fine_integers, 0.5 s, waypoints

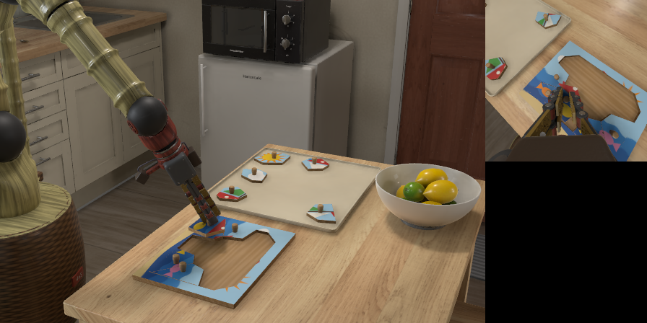R 571 -51 81, 41 21 -89, 46 -89 0, 13. Base. Camera 903 -1303 743, -19 91 -38, 98 20 0
57057,-5088,8062,-28644,-6882,-6957,1326,0,0,0

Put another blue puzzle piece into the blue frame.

55396,-7839,7214,-28492,-7429,-6755,28,-9,26,2
